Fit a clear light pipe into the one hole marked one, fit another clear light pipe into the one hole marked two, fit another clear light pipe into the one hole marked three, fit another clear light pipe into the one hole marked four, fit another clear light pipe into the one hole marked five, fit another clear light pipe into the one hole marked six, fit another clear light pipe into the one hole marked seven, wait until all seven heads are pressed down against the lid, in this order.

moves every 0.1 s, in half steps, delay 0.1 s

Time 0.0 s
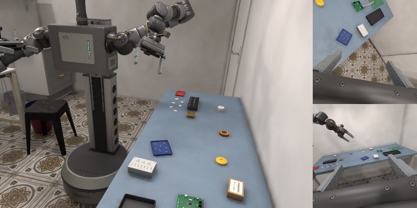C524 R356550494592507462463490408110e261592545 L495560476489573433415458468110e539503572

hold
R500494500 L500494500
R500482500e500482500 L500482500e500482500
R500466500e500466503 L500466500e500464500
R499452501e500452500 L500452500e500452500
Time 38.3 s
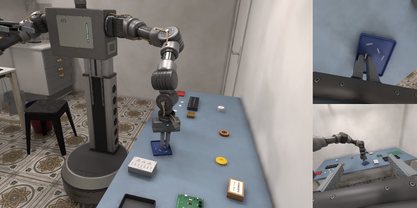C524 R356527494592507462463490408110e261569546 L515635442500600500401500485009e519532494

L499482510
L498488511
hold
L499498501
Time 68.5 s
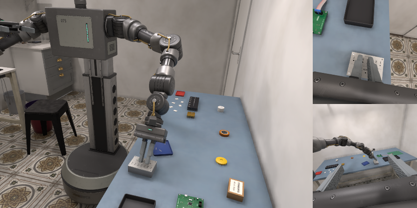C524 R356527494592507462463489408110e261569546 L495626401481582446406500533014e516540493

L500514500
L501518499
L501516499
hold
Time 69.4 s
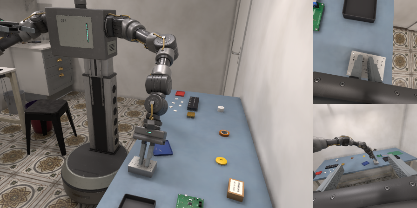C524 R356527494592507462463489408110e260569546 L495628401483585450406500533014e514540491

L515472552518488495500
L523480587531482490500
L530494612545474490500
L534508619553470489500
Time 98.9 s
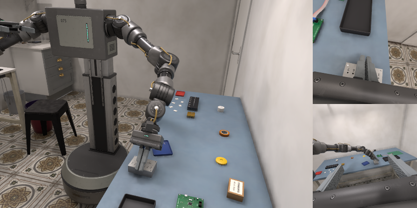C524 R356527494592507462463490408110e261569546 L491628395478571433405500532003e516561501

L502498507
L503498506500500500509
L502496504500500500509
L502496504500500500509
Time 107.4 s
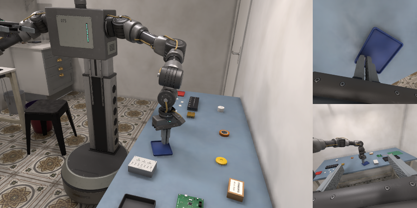C524 R356527494592507462463490408110e261569546 L516635446500600500409500458005e524546502

L500508500
hold
hold
hold
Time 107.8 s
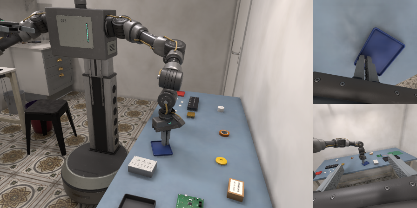C524 R356527494592507462463490408110e261569546 L516636446500600500409500458005e524546502

L500500500500500500495
hold
hold
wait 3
L500494500500500500509
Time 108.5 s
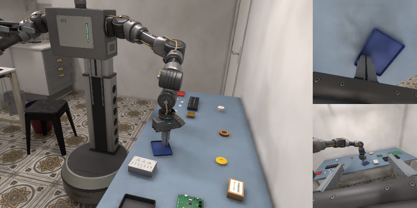C524 R356527494592507462463490408110e261569546 L516636446500600500409500458002e524546502

L500486500500496500500
L500484500500478500500
L499488499500458500509
L501494499500442500509e500496500
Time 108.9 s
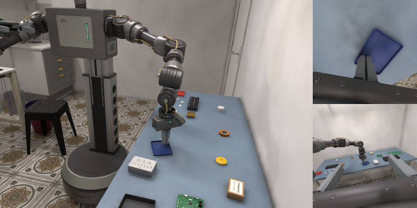C524 R356527494592507462463490408110e261569546 L516634446500600500413500450002e524546502

L501498499500434500509
L501498499500430500509
L500498500500428500509
L500498503500428500500e501494499
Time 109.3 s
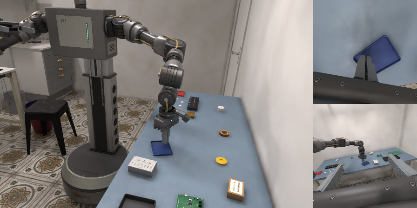C524 R356528494592507462463490408110e261569546 L516633445500600500444500417003e524546502

L499500504500430500509
L499500501500430500500
L499500501500428500500
L497500503500428500500e501500501
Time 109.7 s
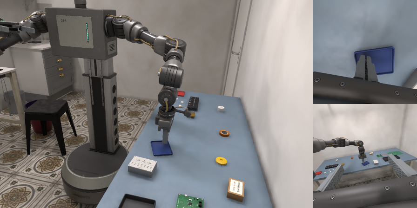C524 R356527494592507462463490408110e261569546 L516633446500600500490500400003e524546502

L496502504500430500500e503492500
L496500502500430500500
L496500502500430500500
L494504500500434500500
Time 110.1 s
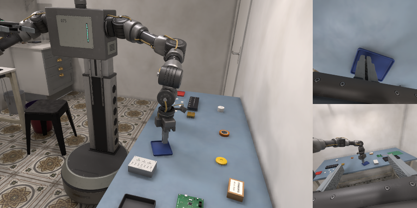C524 R356527494592507462463490408110e260569545 L515633446500600500539500408003e524545502

L494508500500444500500
L497510500500466500500
L497510500
L499508499
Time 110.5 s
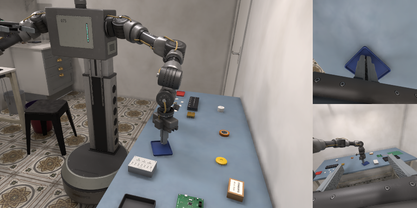C524 R356527494592507462463490408110e260569545 L514635446500600500566500425003e524547502

L500506500
hold
hold
hold
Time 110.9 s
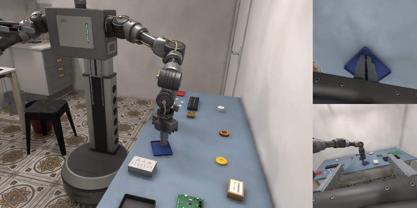C524 R356527494592507462463490408110e260569545 L514636446500600500566500425003e524547502

L499500501500498500515
L499500501500498500506
hold
hold
hold
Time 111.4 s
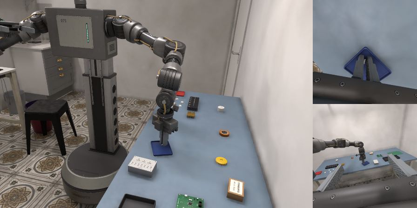C524 R356527494592507462463490408110e260569545 L514636446500600500566500425007e524547502

hold
L500494500
L500486500
L501482499500512500500
L503482500500532500500
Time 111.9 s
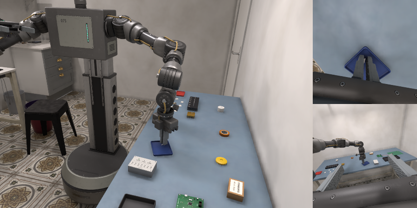C524 R356527494592507462463490408110e260569545 L514634446500600500565500424007e524546502

L506488500500550500500e504476498
L507494498500562500500e503476497
L507498498500568500500
L506500500500570500500
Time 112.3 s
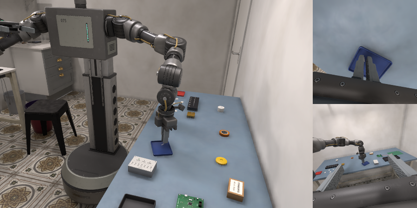C524 R356528494592507462463490408110e261569546 L515632446500600500530500405007e525543502

L507498498500572500500
L506498497500572500500
L503500497500572500500
L501500499500572500500
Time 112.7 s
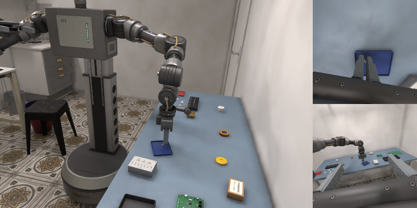C524 R356527494592507462463490408110e261569546 L516632446500600500481500402007e524542501

L501500499500570500500
L500500497500570500500
L500500497500572500500
L499498499500572500500
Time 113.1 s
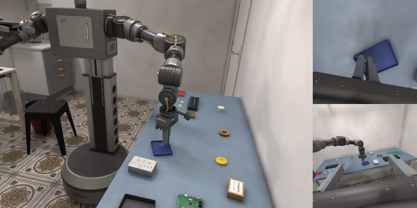C524 R356527494592507462463490408110e261569546 L517632445500600500437500423007e524541501

L499498499500572500500
L497500500500572500500
L499500501500572500500e500486497
L497500500500572500500
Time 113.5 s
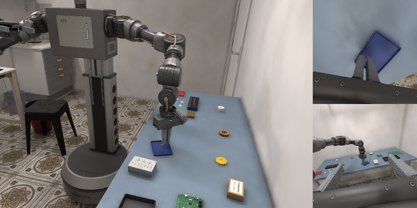C524 R356527494592507462463490408110e261569546 L516632445500600500407500463007e524539500

L499500501500570500500
L497500503500570500500
L497500506500572500500
L497498506500572500500
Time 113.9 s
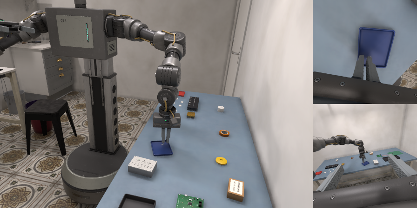C524 R356528494592507462463490408110e261569546 L516632445500600500401500511007e524537500

L497500506500570500500
L499500504500570500500
L500500508500570500500
L502498510500568500500
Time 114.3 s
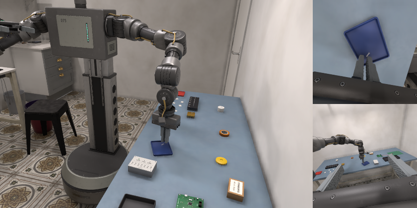C524 R356528494592507462463490408110e261569546 L515632447500600500417500557007e525536501

L503500508500554500500
L502500504500530500500
hold
hold
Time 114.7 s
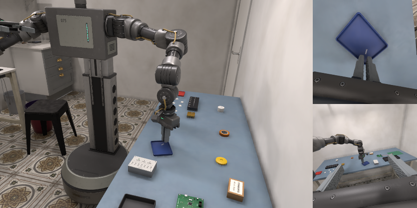C524 R356527494592507462463490408110e261569546 L516632448500600500434500575007e526535502

hold
L491500492500498500500
L481502485500496500500
L477504481
L480508484
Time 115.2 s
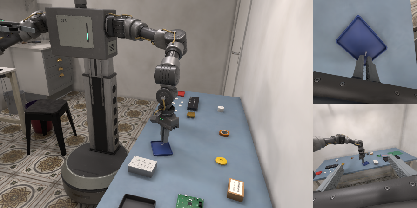C524 R357527494592507462463489408110e261569546 L514633446500600500433500574007e523536499

L488510489
L494510495
L499510499
L499510499
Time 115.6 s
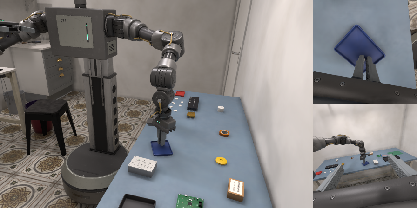C524 R356527494592507462463490408110e261569546 L511635444500600500433500574007e521537497

hold
L500504500
hold
hold
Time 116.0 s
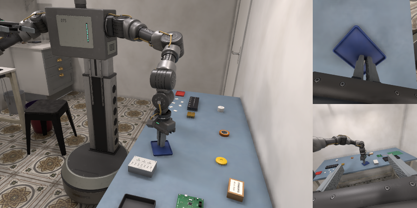C524 R356528494592507462463490408110e261569546 L511636444500600500433500574007e521538497

hold
L500500500500500500493
hold
hold
hold
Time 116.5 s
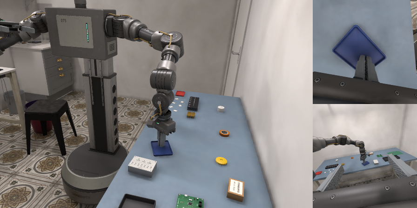C524 R356527494592507462463490408110e261569546 L511636444500600500433500574003e521538497

hold
hold
L499478499499500501509
L495456493497496503500
L484440464489488512500
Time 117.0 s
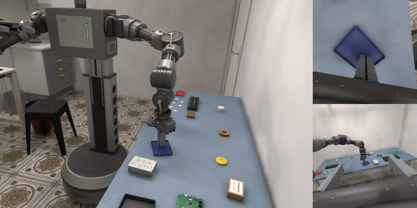C524 R356528494592507462463490408110e261569546 L511632443499600499432501573002e522536498

L472442433480478522500
L463460408466470531509
L459482397457464534509
L461496398452462532509e521522525
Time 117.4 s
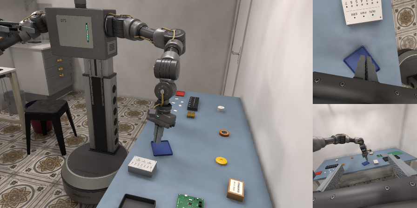C524 R356528494592507462463490408110e261569546 L504624427484596478420500559003e524536500

L462496400450460530509
L459496402451464526509
L460496405457468520500
L466500422467476513509
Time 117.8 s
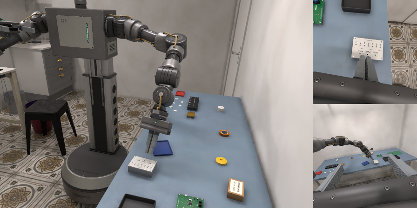C524 R356527494592507462463489408110e260569545 L497623408477581445408500538003e525542502

L475502442479486508500
L488502469489494503500
hold
hold
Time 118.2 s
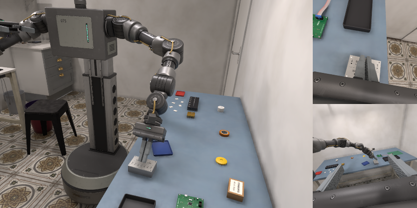C524 R356528494592507462463490408110e260569545 L493624400478574437405500532003e522546500

hold
L500500500
L497502492
L489504476496500502500
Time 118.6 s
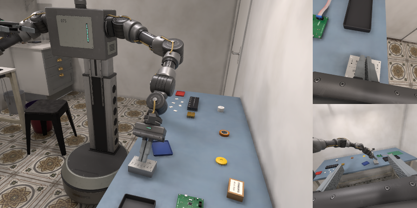C524 R356527494592507462463490408110e261569545 L493624400478574436405500532003e522546500

L486508468493500502500
L486516471493500502500
L492520482
L497518494497498500500
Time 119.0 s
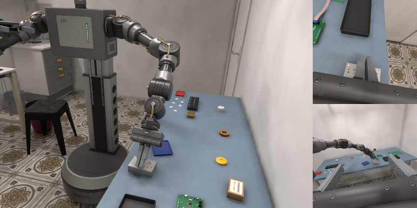C524 R356528494592507462463490408110e260569545 L491626394477571434405500532003e517549496

L500512503
L502506507
L502502507
L502500507
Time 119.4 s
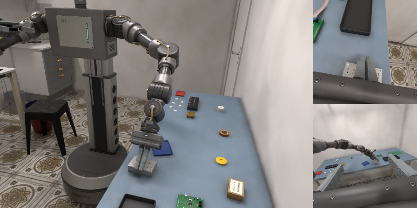C524 R356527494592507462463489408110e260569545 L491628395478571433405500531004e517550497

L503498506500500500509
L503496506500500500509
L502496504500500500509
L502496504500500500509
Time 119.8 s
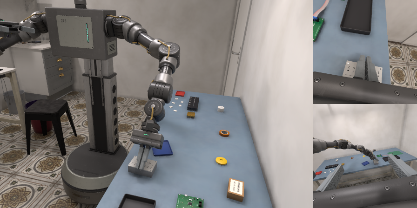C524 R356527494592507462463490408110e260569545 L491628396478571433405500531004e518550498

L502496504
L502496504500500500509
L500498503
hold
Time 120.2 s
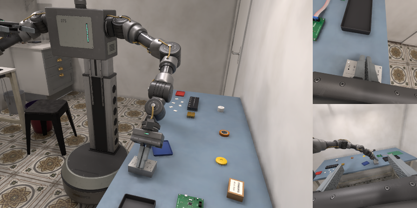C524 R356527494592507462463490408110e260569545 L492627397478571433405500531004e519549498

hold
L499492499500500500490
L498486496
L498484496
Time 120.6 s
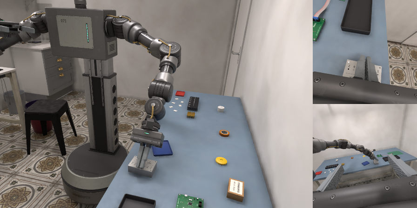C524 R356527494592507462463490408110e261569545 L492626396478571433405500531004e519549498

L500490500
L512494505499502501500
L524498509496502502500
L539500514492500503500
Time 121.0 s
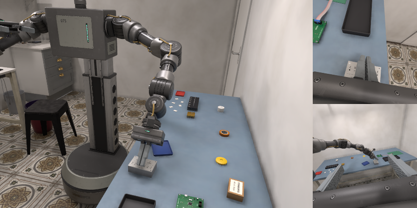C524 R356528494592507462463490408110e260569545 L494625397477570432405500532003e521548500

L543500518490500505500
L537502516492500503500
L526506510
hold
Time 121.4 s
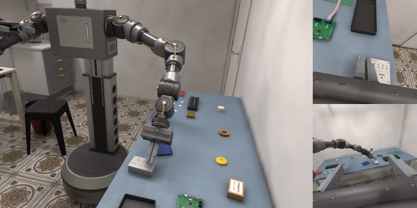C524 R357527494592507462463489408110e260569545 L501625400476566429405500532003e525549504

L504502501
hold
hold
hold
L500500500497500500500
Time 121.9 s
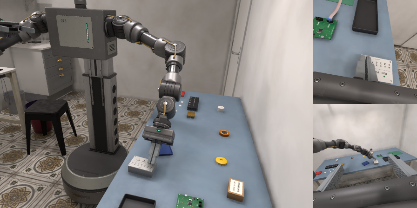C524 R356527494592507462463489408110e260569545 L501625400476566429405500532003e525549505

L501502501496500502500
L501504501
hold
hold
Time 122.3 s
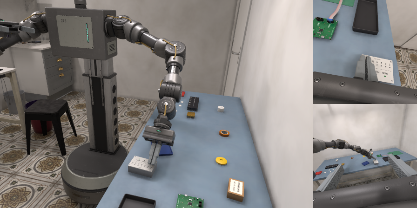C524 R356527494592507462463490408110e260569545 L501626400476564428405500532003e525550505

L500504500
hold
L499504501
L500504500
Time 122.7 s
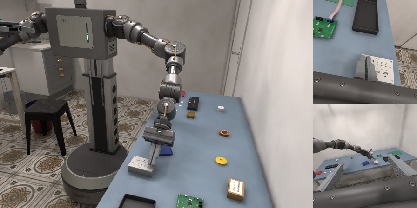C524 R356527494592507462463490408110e260569545 L501626400475564428405500532003e525550505

L500504500
L500504500
hold
hold
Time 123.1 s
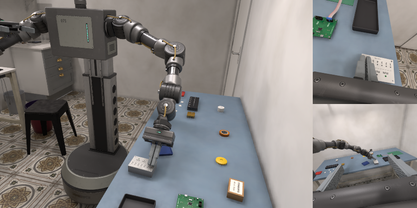C524 R356527494592507462463490408110e260569545 L501627400476564427405500532003e525550505

hold
L500502500500500500514
L500502500500500500510
hold
hold
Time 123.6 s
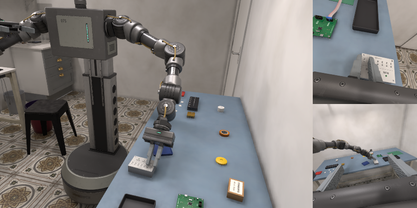C524 R356528494592507462463490408110e261569545 L501628400475564428405500532013e525551505

L500492497506500497500
L500482494517500494500
L504480493527500492500
L510488493531500490500
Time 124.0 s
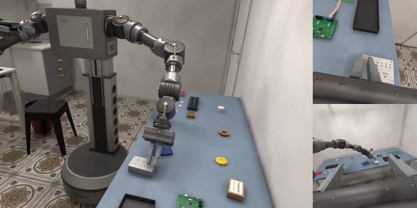C524 R357527494592507462463489408110e260569545 L502625399478572434405500532013e523547502

L511500497531500490500
L507508498532500489500
L501512499525500491500
L499512499
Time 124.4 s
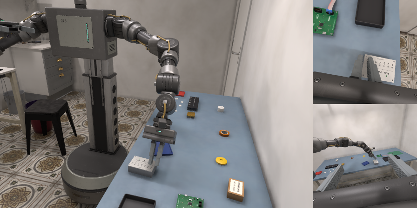C524 R356527494592507462463490408110e260569545 L503626398483585449405500532013e514544492

L499516501
L501520501
L501518499
hold
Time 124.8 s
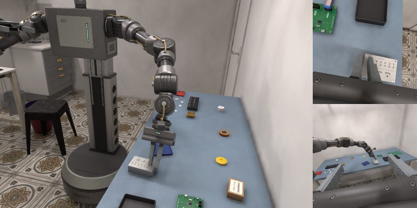C524 R356527494592507462463489408110e260569545 L503627398483585451405500532013e512545491

L499510499
hold
hold
L499508499
L499510499
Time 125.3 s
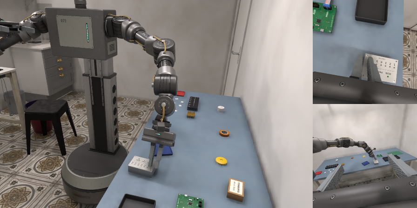C524 R356527494592507462463489408110e260569545 L503628398483585451405500532013e512545491

hold
hold
hold
L502482504503500500500
L505454513503500500540
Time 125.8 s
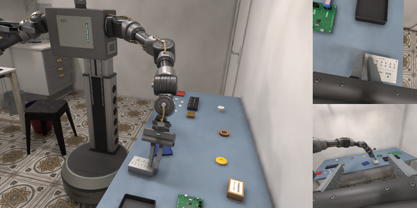C524 R356527494592507462463489408110e260569545 L503628399484586451405500532013e512544491

L513426539500500500540
L522422567501500499540
L526434575503500500540
L519454562501500501529
